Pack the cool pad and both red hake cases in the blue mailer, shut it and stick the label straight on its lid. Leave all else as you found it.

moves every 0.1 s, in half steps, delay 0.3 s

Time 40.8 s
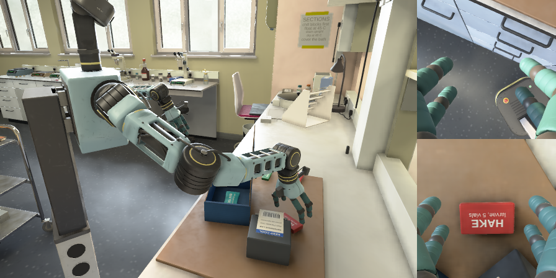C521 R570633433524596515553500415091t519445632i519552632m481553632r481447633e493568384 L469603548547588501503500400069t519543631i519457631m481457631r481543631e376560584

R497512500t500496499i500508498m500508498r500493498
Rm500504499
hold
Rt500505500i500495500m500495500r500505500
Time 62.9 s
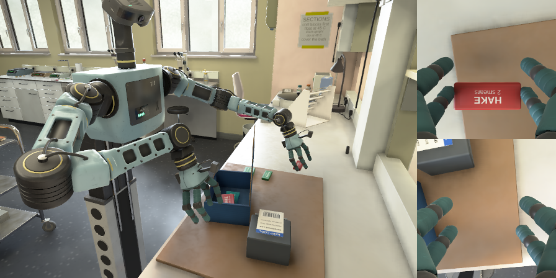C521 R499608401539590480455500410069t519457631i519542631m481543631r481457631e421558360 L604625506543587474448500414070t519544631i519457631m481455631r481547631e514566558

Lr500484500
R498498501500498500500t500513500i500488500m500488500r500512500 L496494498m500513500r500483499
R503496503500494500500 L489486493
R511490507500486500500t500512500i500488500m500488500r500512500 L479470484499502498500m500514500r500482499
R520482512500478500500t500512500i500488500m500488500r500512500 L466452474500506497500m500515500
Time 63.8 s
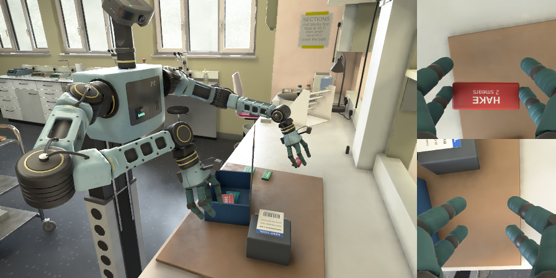C521 R502606403541590484465500406034t519476631i519526631m481527631r481474631e423558360 L599618502543586473446501416070t519544631i519457631m481454631r481545631e514564562

R547464526502450499500t500507499i500491498m500490498r500510498 L426394439500516500500m500519499
R550464526500450497500t500501501i500500501m500500501r500500501 L423392439500516500500r500481499
R549464525502450499500t500502500i500495499m500494499r500505499 L423392439500516500500m500520499
R549466525502450499500t500498501i500503501m500502501r500498501 L425392437499516498500r500480499
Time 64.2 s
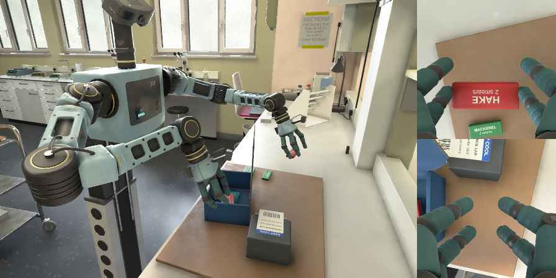C521 R510601407544590496491500400023t519480630i519519630m481519630r481481630e427557360 L589602493542586470440501420070t519544631i519457631m481453631r481545631e513560566

R545468523502450499500t500499501i500502501m500503501r500497501 L426392439499516498500m500521499
R539472519500450497500m500504501r500497501 L425392437499516498500
R532476517502448496500 L423392439500516500500m500522498r500479498
R523480512500448497500 L423392439500516500500m500523498
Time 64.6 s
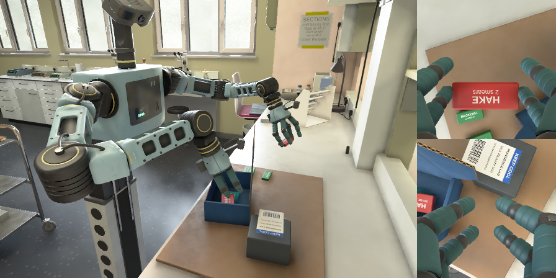C521 R517596411543590507516501401021t519481630i519518630m481517630r481483630e431556361 L578587484540585467434502425070t519544631i519457631m481454631r481545631e514556566

R519484510502448499500 L422394440499516498500
R516486507502450499500 L420402447500518497500m500524498
R516488507502450499500 L411418462502522496500r500478498
R515488509500450497500 L400442479502526496500m500524498
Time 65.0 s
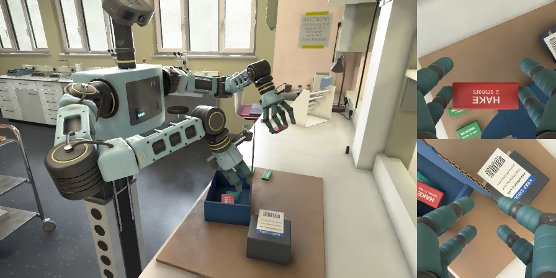C521 R523593413540589520543501410023t519480631i519520631m481520631r481481631e436555363 L567570475538585463428502431070t519544631i519457631m481454631r481545631e518552562

R515488509500450497500 L387466498503532495500m500525498r500477498
R513488510500450497500 L376488517502538493500m500525497
R513488510502450499500 L368504529504542492500m500526497
R515488509502448499500 L364514537505544493500r500476497
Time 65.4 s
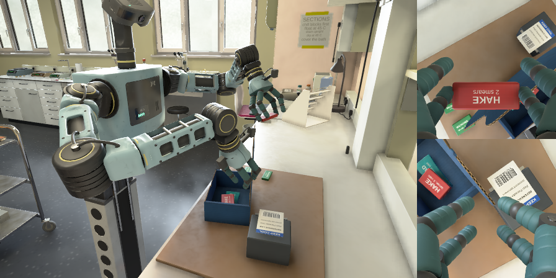C521 R526591415532589532569501428023t519480631i519520631m481520631r481481631e440555364 L550557468535584459419505441070t519544631i519457631m481454631r481545631e520547558

R515488509502448499500 L370526535506544495500m500526497
R516488507500450497500 L386538529505542496500m500527497r500475497
R515490509500452497500 L413558517504540499500
R514490507500456497500 L441582504503538503500r500474497
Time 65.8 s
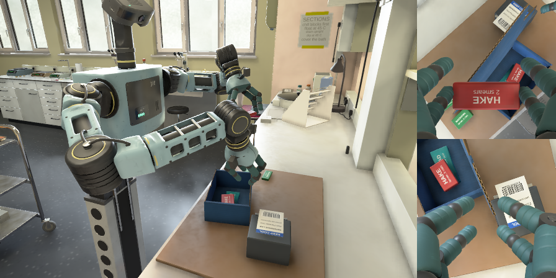C521 R528589416524589540585501447023t519480631i519520631m481520631r481481631e444555366 L532558472531583453410510459070t519544631i519457631m481455631r481546631e517548564

R509492505500464500500 L469604494504538507500m500528497
R507494505500474500500 L491622486503536510500r500473497
R503496503500484500500 L505632481503534510500
L511636478503532510500m500529496
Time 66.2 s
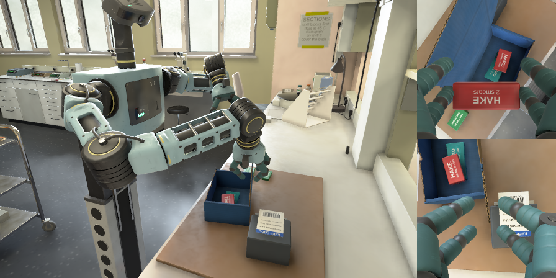C521 R531587417512588546596500473023t519480631i519520631m481520631r481481631e452554371 L518570475519584449402511482070t519544631i519457631m481455631r481546631e511552573

L512638477504532507500r500472496
R497498500 L515638477504532507500
L515638480504530507500m500530496r500471496
L513636484502526509500
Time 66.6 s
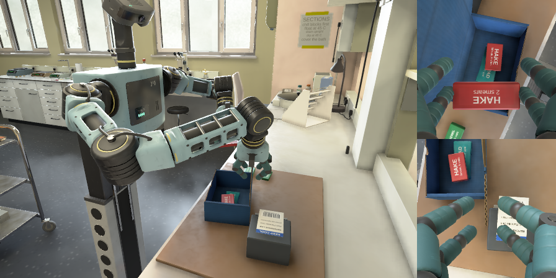C521 R531587418509588546598500480023t519480631i519520631m481520631r481481631e454553372 L519588472506586449400506499070t519544631i519457631m481455631r481546631e509557574

L509632492502520506500
L504626499m500531496r500470496
L502614506500506500500
L501602507r500469496
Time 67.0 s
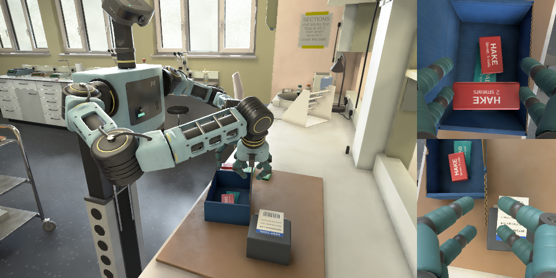C521 R531587418509588546598500480023t519480631i519520631m481520631r481481631e454553372 L521610468493587450401501515070t519544631i519457631m481455631r481545631e508565571

L499584508m500532496
L499564506m500532495
L498544504r500468495
L498528501m500533495
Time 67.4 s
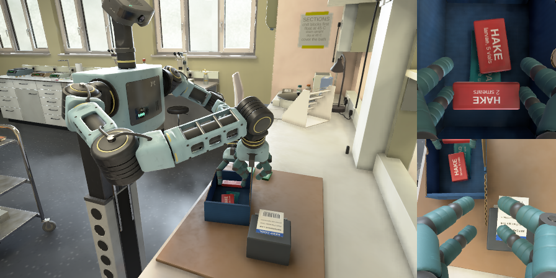C521 R531587418509588546598500480023t519480631i519520631m481520631r481481631e454553372 L522631469490587451402500519070t519544631i519457631m481455631r481545631e505572569

L498514501t500508499i500491500m500525499r500476499
Lt500508500m500524500r500477500
Lm500522500r500478500
Lm500521500r500479500
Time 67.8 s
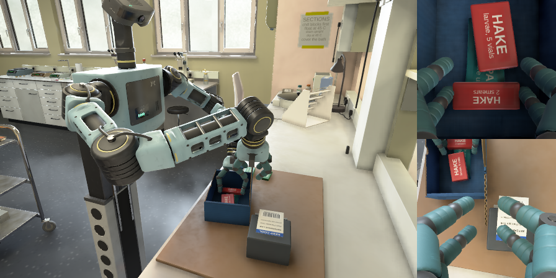C521 R531587418509588546598500480023t519480631i519520631m481520631r481481631e454553372 L522636469490587451402500519070t519544631i519457631m481455631r481545631e504574568

Lm500520500r500480500
Lm500519500r500481500
Lm500518500r500482500
Lm500517500r500483500
Lm500515500r500484500
Lm500514500r500485501
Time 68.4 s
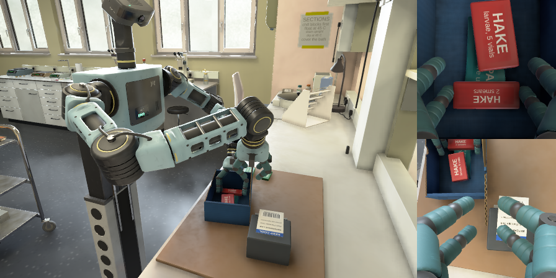C521 R531587418509588546598500480023t519480631i519520631m481520631r481481631e454553372 L522637469491587451402500519087t519552631i519449631m481454632r481546632e504574568

Lm500513500r500486501
Lm500512500r500488501
Lt500504500i500496500m500507501r500493501
Lm500505501r500494501
Lm500503501r500496501
Li500498500m500501501r500498501
Lm500500501r500499500
L497496500m500499500r500501500
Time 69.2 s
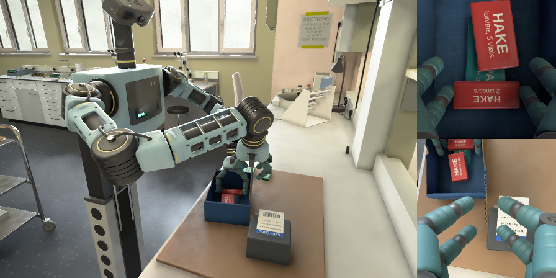C521 R531587418509588546598500480023t519480631i519520631m481520631r481481631e454553372 L522637469491587451402500519092t519554631i519446631m481454632r481547633e504574568

L498490501m500497499r500502499
L498474501m500496499r500504499
L499454506m500494499r500506499
L499430511m500494499r500506499
L500410518502500499500t500495500i500506500m500503499r500497499
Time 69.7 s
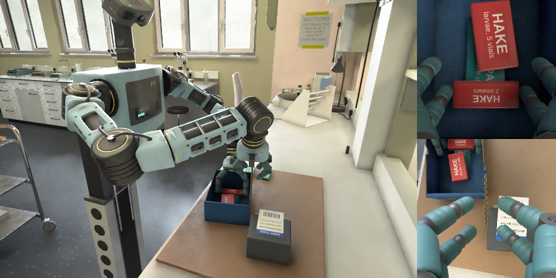C521 R531587418509588546598500480023t519480631i519520631m481520631r481481631e454553372 L522636469491587451402500519095t519555631i519445631m481451633r481548633e504574568

L497394528504500499500t500489500i500512500m500509499r500491499
L496382539507500496500t500489500i500512500m500510499r500490499
L491380552512498493500t500489500i500512500m500510500r500489500
L487380560515496490500t500489500i500512500m500511500r500488500
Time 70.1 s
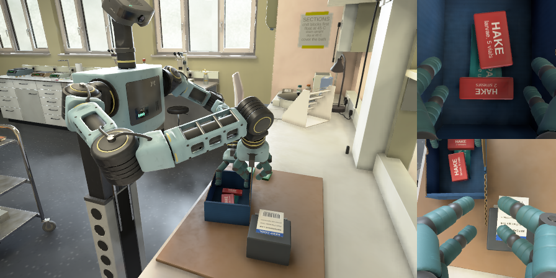C521 R531587418509588546598500480023t519480631i519520631m481520631r481481631e454553372 L522627471491587451402500519093t519555631i519445631m481447632r481553632e505570571

L485382567517496489500t500489500i500512500m500512500r500488500
L488384570520496489500t500489500i500512500m500512500r500488500
L495388572519498492500t500488500i500512500m500512500r500488500
L507394575519500498500t500488500i500512500m500512500r500488500
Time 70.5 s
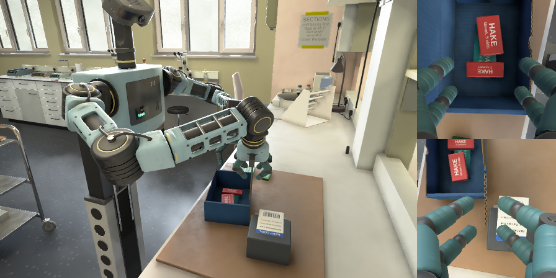C521 R531587418509588546598500480023t519480631i519520631m481520631r481481631e454553372 L522608478495589455402503518065t519541632i519459631m481459631r481540631e505561577

L526400575517504504500t500497499i500502499m500502499r500498499
L546410574515508511500t500494498i500509498m500509498r500491498
L562428566510512515500t500496500i500505500m500505500r500496500
L574450555504512517500i500504500m500504500
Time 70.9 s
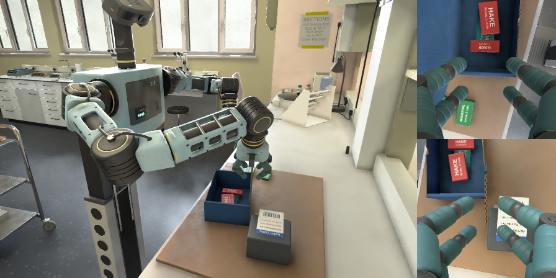C521 R531587418509588546598500480023t519480631i519520631m481520631r481481631e454553372 L521590489500593464402507517037t519526632i519473631m481472631r481526631e503552583

L582484536493508514500t500500501r500499500
L585514518484502508500t500494498i500510497m500510497r500490497
L580540499478496502500t500499500i500501500m500502500r500499500
L569554490476492499500
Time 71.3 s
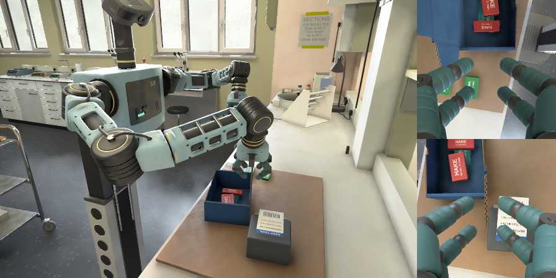C521 R531587418509588546598500480023t519480631i519520631m481520631r481481631e454553372 L532578501491595470403498522026t519521631i519479631m481478631r481521631e504547583

L552550488479492497500
L536538491483494496500m500498501
L521522493i500499501
hold
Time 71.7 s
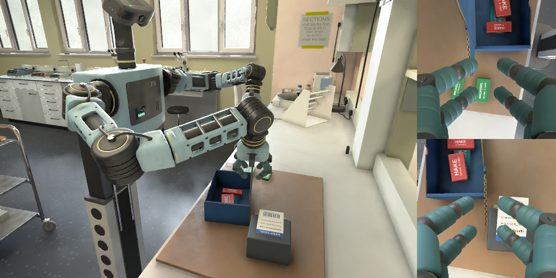C521 R531587418509588546598500480023t519480631i519520631m481520631r481481631e454553372 L543582502488591461402497522021t519519631i519482630m481482630r481517630e504550583

hold
hold
hold
L497498500
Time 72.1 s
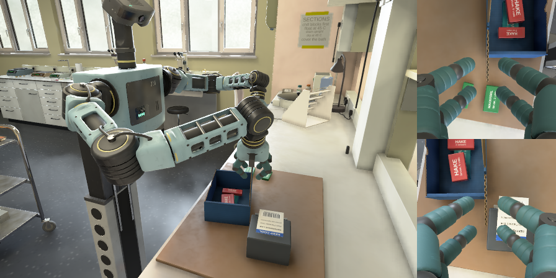C521 R531587418509588546598500480023t519480631i519520631m481520631r481481631e454553372 L548587500491588454402500520023t519520631i519480631m481480631r481519631e503551583

hold
R497498500e504500502 Le505500496
Re504504502 Le505506496
Re506510501 L497498500e506512495
Re507514502 Le508520494
Re507518502 L497496500e508526494
Re510520502 Le509532492
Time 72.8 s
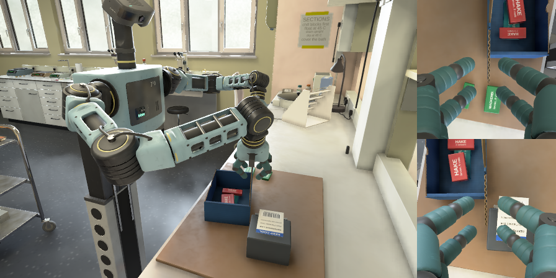C521 R531587418509588546598500480023t519480631i519520631m481520631r481481631e454554372 L548587500491588454402500520024t519520631i519480631m481480631r481519631e504552583

R497498500e510524502 Le511536491
Re511528504 Le512540490
Re512530505 Le514544489
Re512530505 Le514546486
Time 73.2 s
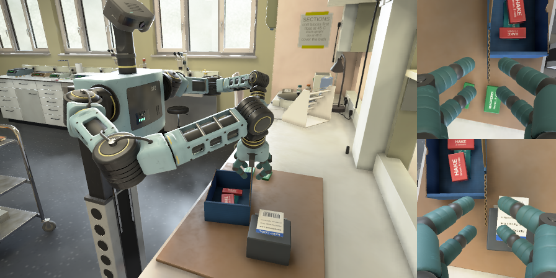C521 R531587418509588546598500480023t519480631i519520631m481520631r481481631e455557372 L548587500491588454402500519024t519520631i519480631m481480631r481519631e504556582

Re514530507 Le516546484
Re514530507 Le516546484
Re513532510 Le517548483
Re513530510 Le517546483
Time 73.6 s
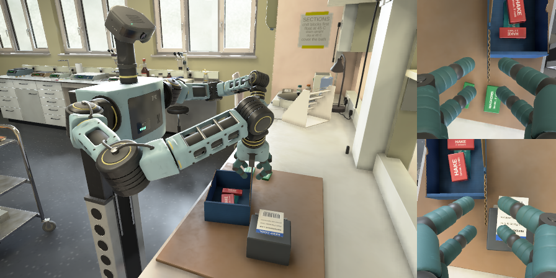C521 R531587418509588546598500480023t519480631i519520631m481520631r481481631e456561372 L548587500491588454402500519024t519520631i519480631m481480631r481519631e506561581

Re513530510 Le517546480
Re513526510 Le517542480
Re513526510 Le516540482
Re512524511 Le516538482
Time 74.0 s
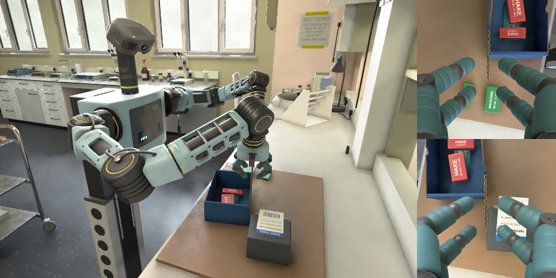C521 R531587418509588546598500480023t519480631i519520631m481520631r481481631e458567373 L548587500491588454402500519024t519520631i519480631m481480631r481519631e508571579

Re512524511 Le516536482
Re513524513 L497500500e519536479
Re513526513 Le517538480
Re511522514 Le515532480
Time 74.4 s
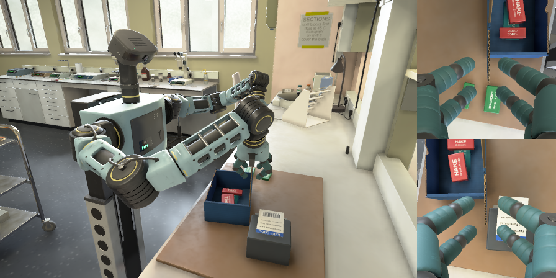C521 R531587418509588546598500480023t519480631i519520631m481520631r481481631e459571375 L548587500491588454402500520024t519520631i519480631m481480631r481519631e510577576

R497500500
Re508512509 L496500498e511520485
Le508514488
hold
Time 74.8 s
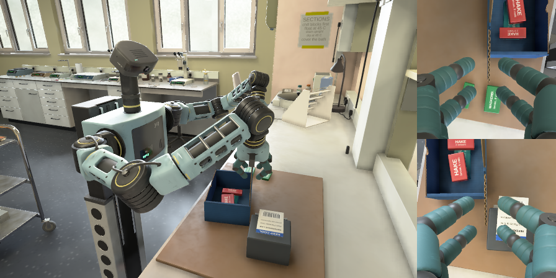C521 R531587418509588546598500480023t519480631i519520631m481520631r481481631e460574376 L548587500491588454402500519024t519520631i519480631m481480631r481519631e512581574

hold
hold
hold
R497502497 L500500497 B499500501
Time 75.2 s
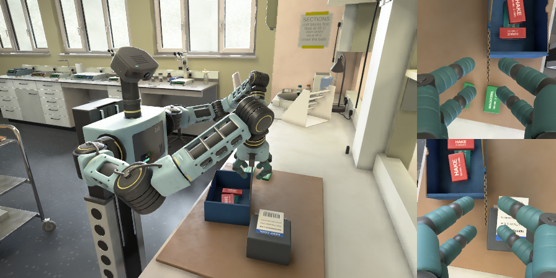C521 R531587418509588546598500480023t519480631i519520631m481520631r481481631e461575377 L548587500491588454402500519024t519520631i519480631m481480631r481519631e513583573

R499500493 L505500491 B497499503
R503500487500502500500 L510500487500502500500 B494499505
R503498482 L515498480500504500500 B492499507
R508500478499504498500 L519498476 B491499509
R510500474499506498500 L525498471500506500500 B489498511
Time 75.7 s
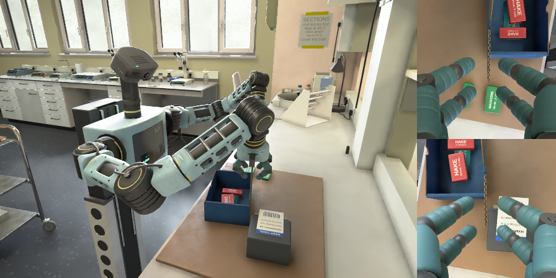C521 R532587418509588546598501481023t519480631i519520631m481520631r481481631e461575377 L548587500491588454402500519024t519520631i519480631m481480631r481519631e512584572

R516500469500506500500 L530500465500506500500 B487498512
R515500464500506500500 L534500459500506500500 B486498513
R513498463500506500500 L537498457500506497500 B486498514
R517500460500508500500 L541498456500508497500 B485497515
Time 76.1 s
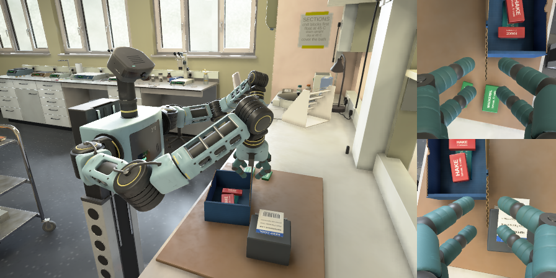C521 R531587419509588546598500481023t519480631i519520631m481520631r481481631e460575379 L548587501491588454402500519024t519520631i519480631m481480631r481519631e510583571

R518500459500508500500 L543500454500508497500 B484497515
R518500459499510498500 L541500453499508498500 B484497515
R518498459499508498500 L539500453500508500500 B484498515
R517498460499508498500 L540498454500506500500 B484498515
